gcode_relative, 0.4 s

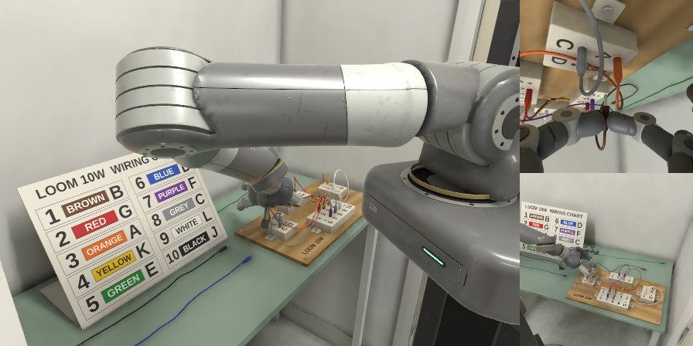R 159 -492 95, -33 -68 -65, 87 -48 6, 1, tips 0 -14 158, 30 95 176, 0 10 161, -30 94 177. Base. Camera 464 377 562, -27 -88 -38, -96 29 1

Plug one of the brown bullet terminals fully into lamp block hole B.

G91 G1 X0.0 Y0.0 Z0.0 A0.0 B0.0 C0.0 S0.0
